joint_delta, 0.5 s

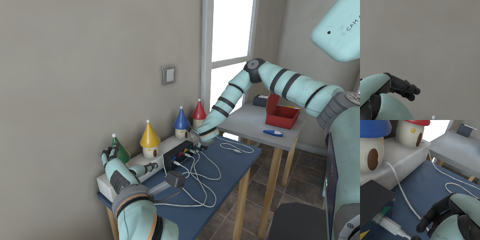R joints 114 50 -131 104 -130 77 -15, 548 -266 49, 42 11 -90, -6 -99 -14, 2, tips 15 29 90, 16 50 91, 5 37 62. L joints 19 45 2 139 49 -47 96, 477 170 301, 44 -87 -22, -86 -33 -40, 81, tips 13 10 103, 18 -89 104, 3 -89 105. Torso joints 209. Base. Camera 191 399 533, 53 -76 -39, -83 -56 -3

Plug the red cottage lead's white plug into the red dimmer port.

R515485516501557579545510t500492501i499508500m500500499 B500500500
